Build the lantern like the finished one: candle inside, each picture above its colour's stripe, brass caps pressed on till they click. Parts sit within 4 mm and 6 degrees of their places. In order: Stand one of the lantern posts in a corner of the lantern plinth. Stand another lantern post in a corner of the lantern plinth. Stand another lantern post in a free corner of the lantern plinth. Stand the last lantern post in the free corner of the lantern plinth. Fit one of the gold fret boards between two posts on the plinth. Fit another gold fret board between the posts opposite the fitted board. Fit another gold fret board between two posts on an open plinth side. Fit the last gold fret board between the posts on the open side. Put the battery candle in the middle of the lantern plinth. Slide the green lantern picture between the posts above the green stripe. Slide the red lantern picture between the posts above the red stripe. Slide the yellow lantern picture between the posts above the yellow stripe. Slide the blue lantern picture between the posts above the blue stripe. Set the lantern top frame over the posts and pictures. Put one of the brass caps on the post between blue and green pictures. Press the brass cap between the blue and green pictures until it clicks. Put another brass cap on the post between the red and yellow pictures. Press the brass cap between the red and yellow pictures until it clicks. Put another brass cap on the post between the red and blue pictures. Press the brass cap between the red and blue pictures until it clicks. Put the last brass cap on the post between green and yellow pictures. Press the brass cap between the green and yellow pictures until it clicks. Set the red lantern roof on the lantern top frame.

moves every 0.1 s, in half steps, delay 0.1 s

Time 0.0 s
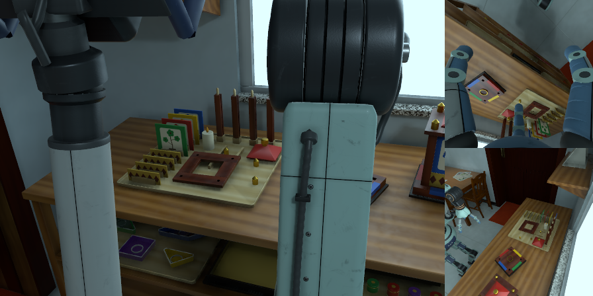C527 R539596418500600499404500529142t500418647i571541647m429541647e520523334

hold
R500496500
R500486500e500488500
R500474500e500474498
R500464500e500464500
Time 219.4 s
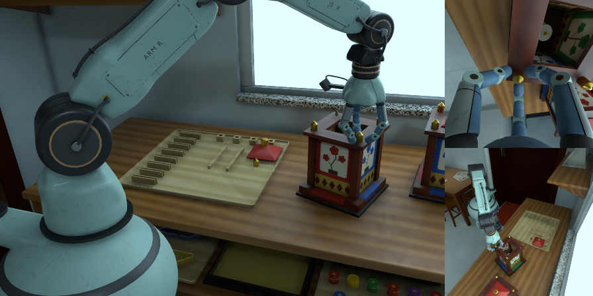C527 R575613477500600502589499545026t500479646i518511647m482510647e500516446

R500492498
R500486498t500500501
R500480498
R500478500
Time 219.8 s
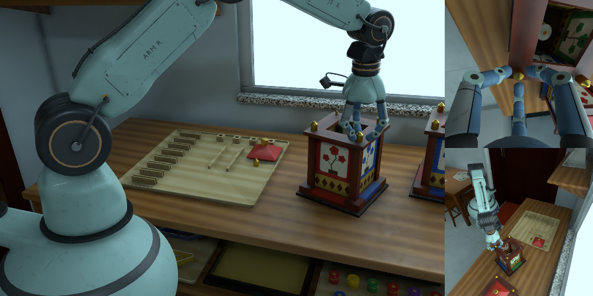C527 R575611476500600502589499545026t500479647i518510647m481510647e499515445

R500486500
R500494500
hold
hold
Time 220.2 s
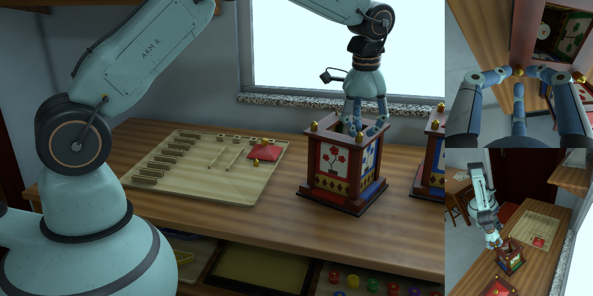C527 R575609476500600502589499545026t500479647i518510647m481510647e499514445

Rt500506500i496498500m504498500
hold
Rt500506500i496498500m504498500
Rt500506500i496497500m505497500
Rt500506500i496497500
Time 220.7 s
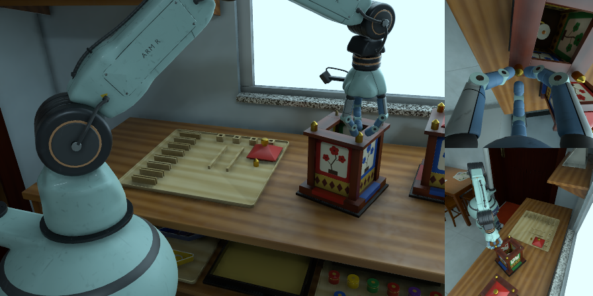C527 R575609476500600502589499545017t500484647i515509647m485509647e499514445

Ri496497500m505497500
Rt500503498i497498498m504498498
Rt500509495i489494494m511493494
Rt500499500i498499500m502499500
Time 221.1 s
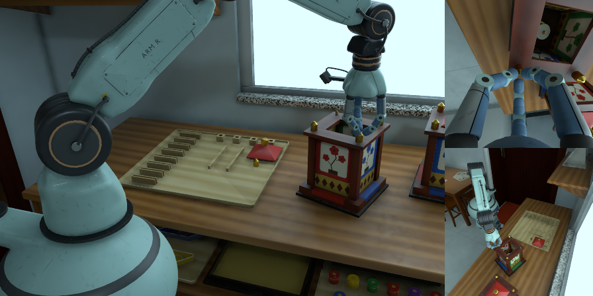C527 R575609476500600502589499545005t500491646i510505646m490505646e499514445

hold
Rt500501500i499500500m502499499
R500502500t500505498i494497497m506497497
R500504500t500507497i493496496m507496496
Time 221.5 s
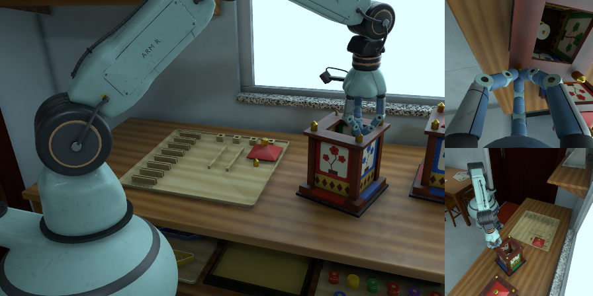C527 R575609476500600502589499545002t500491646i508504646m492504646e499514445

R500510500t500504498i496498498m504498498
R500518500i497499498m503498498
R500526500t500502499i498499499m502499499
R500534500
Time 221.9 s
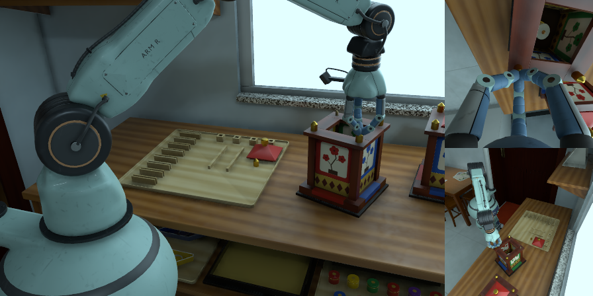C527 R575609476501600503589498545000t500493645i507504645m494504645e499514445

R500540500t500503499i496498498m504498498
R500548500
hold
R500548500m504497499
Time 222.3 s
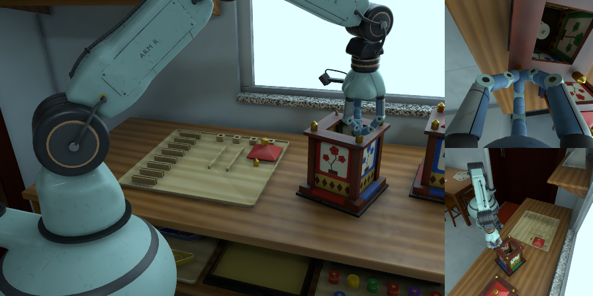C527 R575610476502600503589497545000t500494645i508504644m493504644e499514445

hold
hold
R500520500498500502500t500501500i497498500m502498500
R500494502500500500500t500493501i503502501m496502501
R497470505t500485502i510506502m488506502
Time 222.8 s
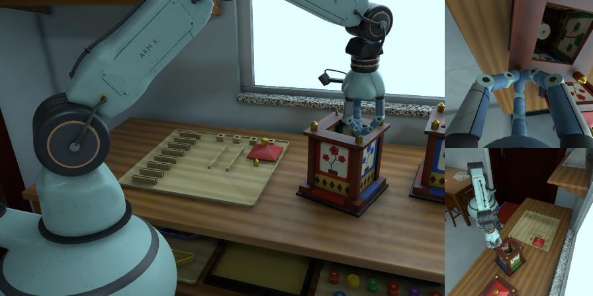C527 R575609476502600503589497545000t500493645i508505645m493504644e498514445

R490450512502498500500t500483502i513507502m486508502
R467454535502492500500m489506502
R449474560502486498500t500495500i506503501
R435496577504482497500
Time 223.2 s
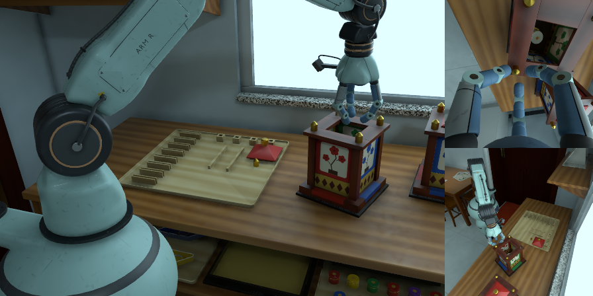C527 R568601484503600505586495550030t500476647i520511647m480512646e492508446

R428516582504480499500
R426524582504480499500
R426526584506482499500
R426528584506482499500
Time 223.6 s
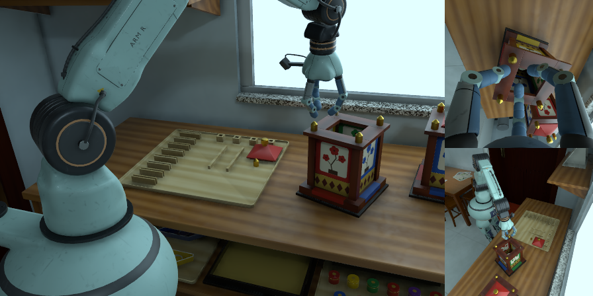C527 R554604500503600508579493561031t500476646i521512647m480512647e486505451

R426530582504480501500
R424528582506480501500
R424530582506482501500
R425536580504482499500
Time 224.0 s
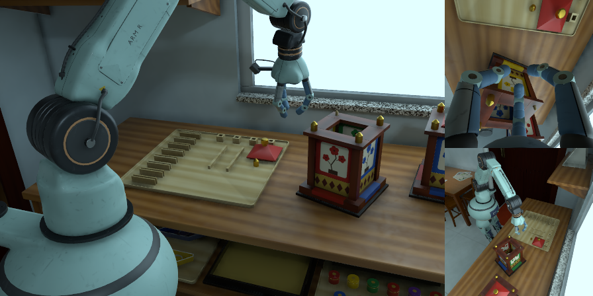C527 R535611520502599512568490572031t500476646i521512647m480512647e478505461

R425546578504482499500
R434558571506484501500
R443574561504486501500
R462594542504490501500
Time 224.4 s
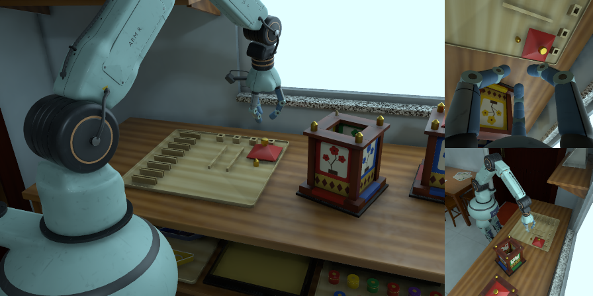C527 R522621534500599515560488579031t500476646i521512647m480512647e475509468

R479604521502494500500
R493600507
R498586502
R500564500
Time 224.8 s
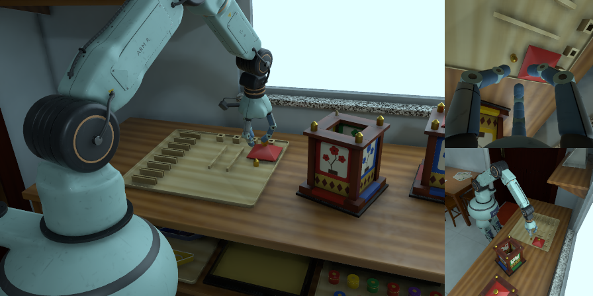C527 R517643538499599515557488582031t500476646i521512647m480512647e478520477

R500544498
R500522498502500500500
hold
hold
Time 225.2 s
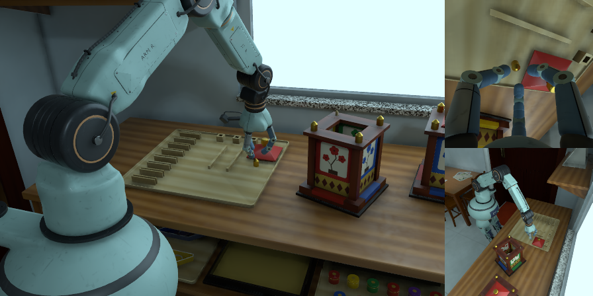C527 R517651538499599516557487581031t500476646i521512647m480512647e480526480

R502500500
R502502500
R502508500
R502518500
R502530500
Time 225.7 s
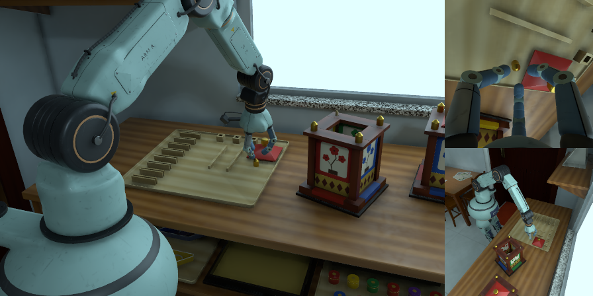C527 R518652538499599516557487581031t500476646i521512647m480512647e481527481

R500538500
R500534500
R500526500
R500514500500500500500
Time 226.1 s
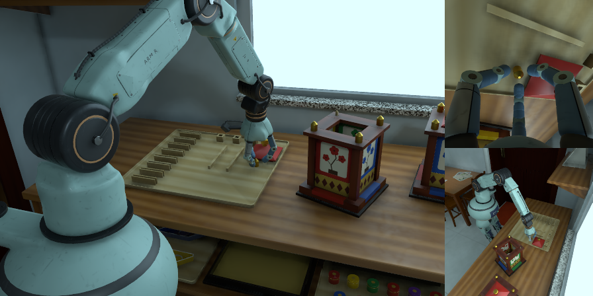C527 R518658538499599516557487581031t500476646i521512647m480512647e482531482

hold
hold
Rt500504500i495498500m504498500
hold
Ri495497500m504497500
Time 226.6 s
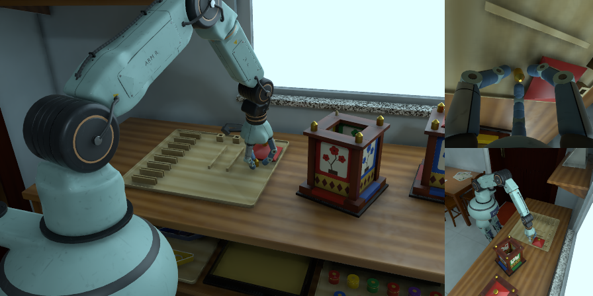C527 R518660538499599516557488581028t500478646i519511647m481511647e482533483

Rt500504501i495497500m504497500
Rt500504501i495497500m504497500
Rt500504501i495497500m505498500
Rt500505500i495497500m505498500
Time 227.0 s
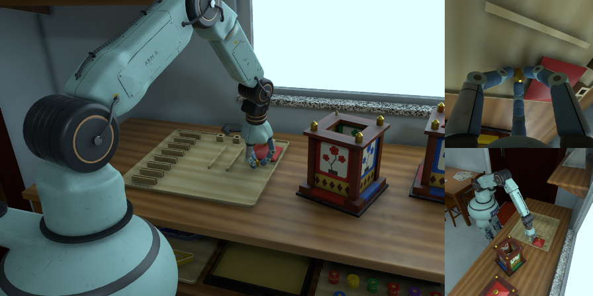C527 R518660538499599516557487581018t500483647i514508647m485508647e482533483

Rt500501500i499499500m505498500
Rt500503498i496497497m503498498
Rt500507496i490494494m508495495
Rt500511495i486492492m511493493
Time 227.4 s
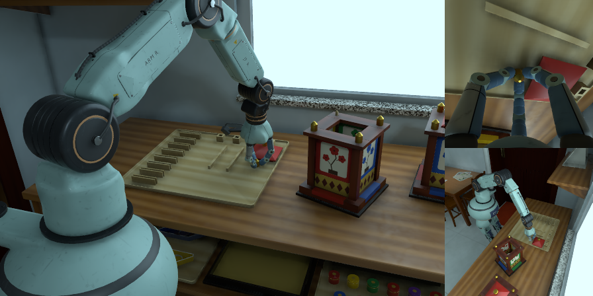C527 R518660538499599516557487581013t500484647i513508648m488507647e482532483

Rt500509496i489493494m509495495
R502486500i491494495m509495495
R504460499
R515434494498504500500i491493495
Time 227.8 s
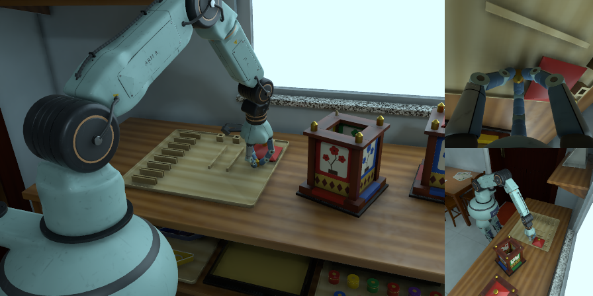C527 R518658538499599516557487581011t500485646i510507646m488507646e482530482

R533414489498510500500
R552408482498514500500
R567410476496518501500
R579416472496520501500
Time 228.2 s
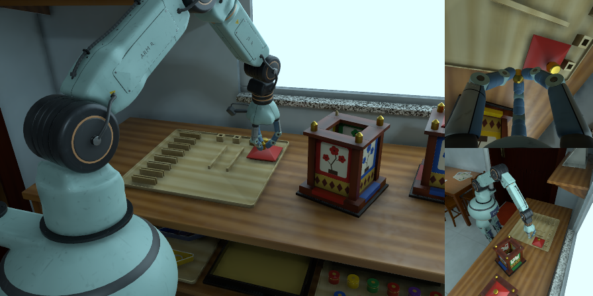C527 R526640535500599515563488577011t500485646i511507646m488507646e482521475

R589422470496522501500i492493495
R588428468494524503500
R590430466494526503500m509494495
R590430466496526501500t500509496i490492494m510494494
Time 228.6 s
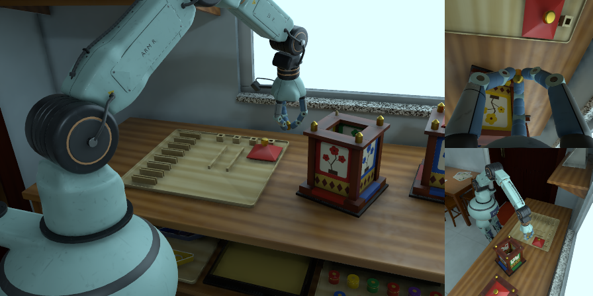C527 R543625530501599511574491567011t500485646i511507646m488507646e487520470

R590430468496524501500t500508496i491493495m509494495
R586436469496524501500
R578448470496522501500t500509495i490493494m510494494
R563470476496518501500t500511495i489492493m511493493
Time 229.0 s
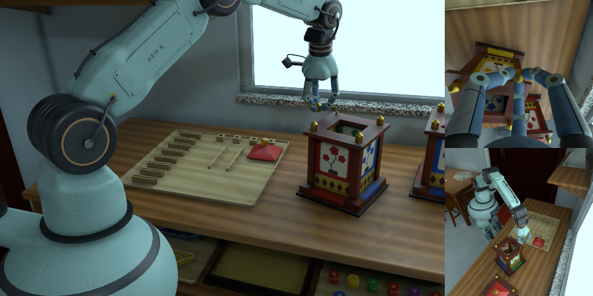C527 R562610522502600508585494552011t500485647i511507646m488506646e494525466

R544498483498512500500t500512495i488491493m512492493
R525514492498508500500t500510496i490492494m510494494
Rt500508496i492493495m508495495
R500502500
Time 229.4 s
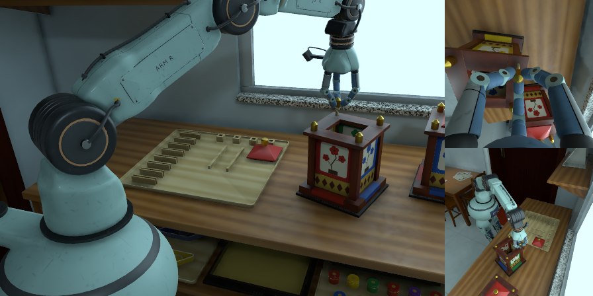C527 R573607519502600506590496543011t500485647i510506646m489506646e501534465

Rt500509496m508495496
Ri492494496
R500502502500500502500
R500506502501500504500
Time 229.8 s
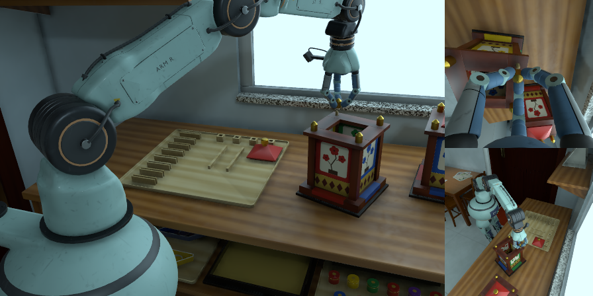C527 R573607519502600506590496543011t500485647i511506646m488506646e501534465

R502508502501500506500
R500508502
R500508500
R500508500
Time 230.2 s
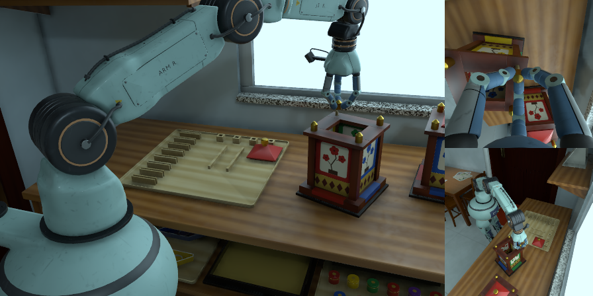C527 R573609519499600506590499543011t500485647i511507647m488506646e502537465

R500508500
R500510500
R500508500
R500506500
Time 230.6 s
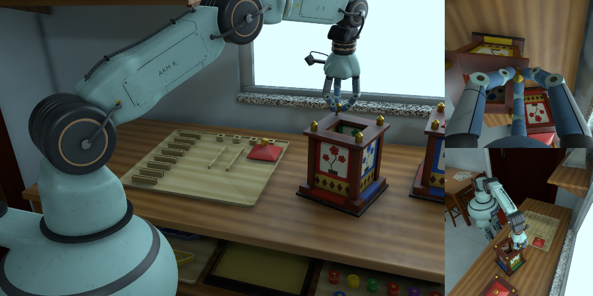C527 R573611519499600506590498543011t500485647i511507647m488506646e503538465

R500506500i493493495m508494495
R500508500
R500506500
hold
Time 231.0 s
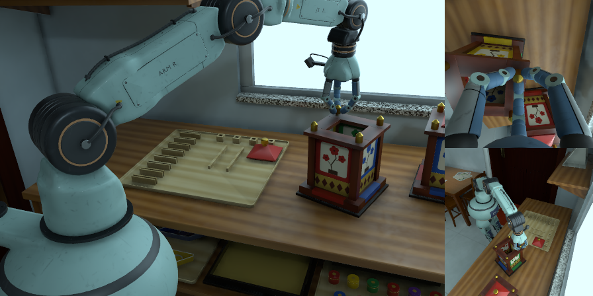C527 R573612519499600506590498543011t500485647i511506646m488506646e503538466

hold
Rt500507497i494495497m506496497
Rt500502499i498498499m502499499
Rt500499500i501501500m499501500
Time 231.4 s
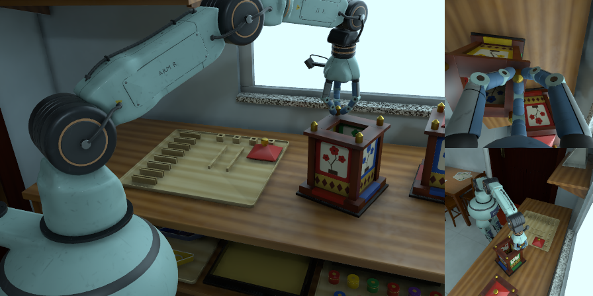C527 R573613519499600506590498543011t500485647i511506646m488506646e503538466

Rt500497500i503502500m497502500
Rt500495500i504502500m496502500
Rt500495499i507503500m495503500
Ri505503500
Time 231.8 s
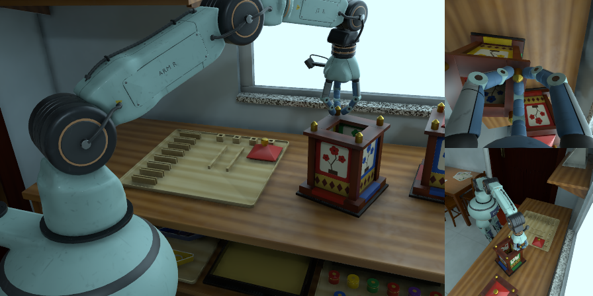C527 R573613519499600506590498543019t500480647i514508647m485508646e503538466

Rt500499500i503502500
hold
R500494500t500501500
R498486500
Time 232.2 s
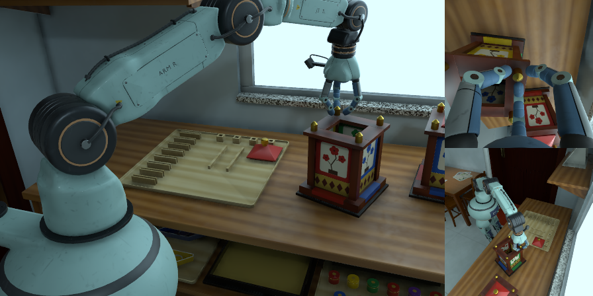C527 R573613519499600506590498543026t500478647i518510647m482510646e503538466

R498478498
R498478498
R500486498
hold
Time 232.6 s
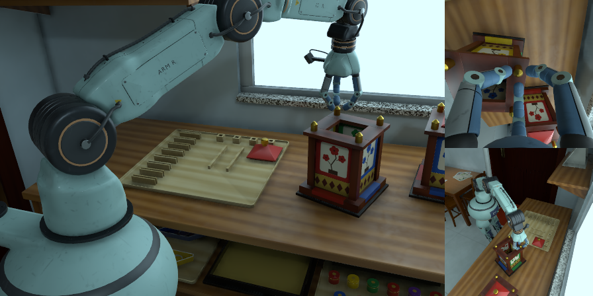C527 R572608519499600506590498543025t500479646i518510647m482510646e502536465

R500500500
hold
Rt500505500i496498500m504498500
hold
Rt500505500i496497500
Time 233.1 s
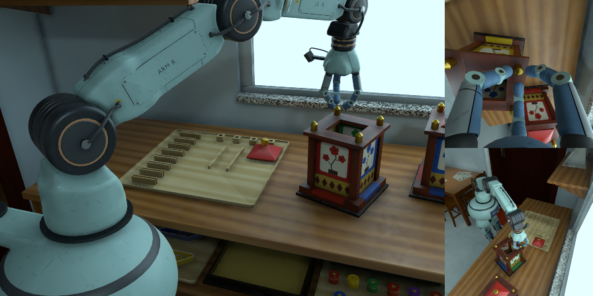C527 R572608519499600506590498543022t500481646i517510647m483509646e502536465

Rt500505500i496497500m504498500
Rt500505500i496497500m504498500
Rt500505500i495498500m504498500
Ri496498500m504498500
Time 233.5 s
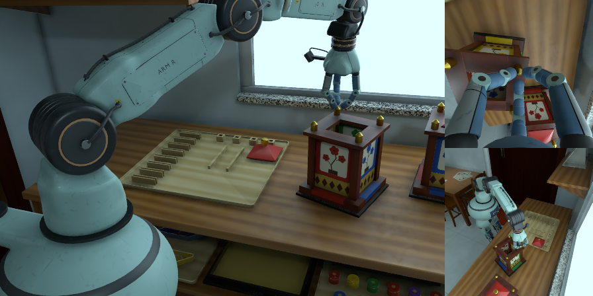C527 R572608519499600506590498543011t500488647i512507647m488507646e502536465

Rt500503499i495497498m504498498
Rt500510495i487492492m513493493
Rt500503499i496497498m504498498
Rt500506497i491495495m508495496
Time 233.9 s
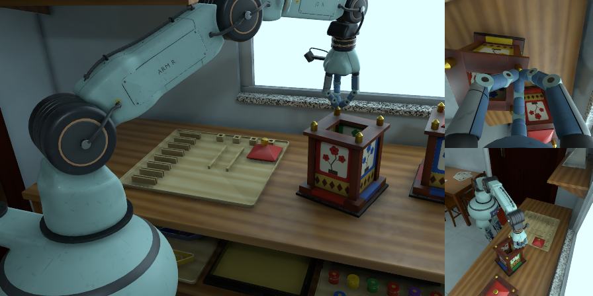C527 R572608519499600506590498543000t500492646i506503645m493504645e502536465

Rt500501500i499499500m501500500
R500504500t500498501i502502501m498501502
R500510500
R500516500
R500520500i501500501
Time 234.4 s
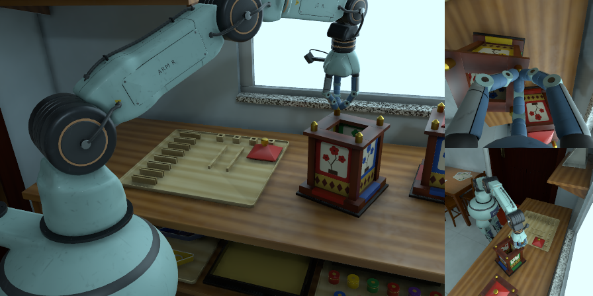C527 R572609519499600506590498543003t500491646i508505646m492505646e502536465

R500526500i501500501
R500532500t500498501
R500538500
R502536502
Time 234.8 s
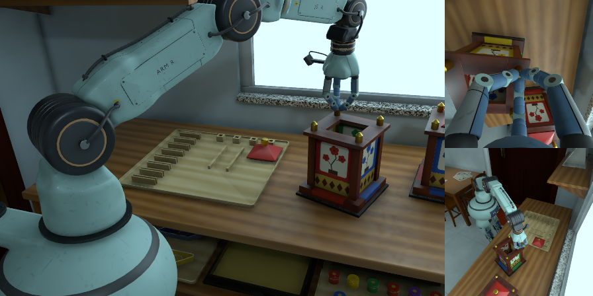C527 R572610519500600507590497543003t500491645i509506646m492505646e502536465

R502536502t500500501i497497499m503498499
Rt500503499i493495497m506496497
hold
R500532500i495497498m505497498
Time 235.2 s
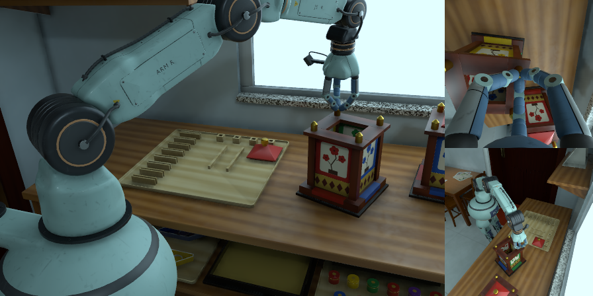C527 R572610519500600507590497543003t500492645i509506646m492505646e502536465

R500514500498500500500t500501500i498499499m502499499
R500492502500498500500t500499500i501500500m499500500
R495474507t500496500i503501500m497502500
R484462513500498500500t500494500i505503500m495503500
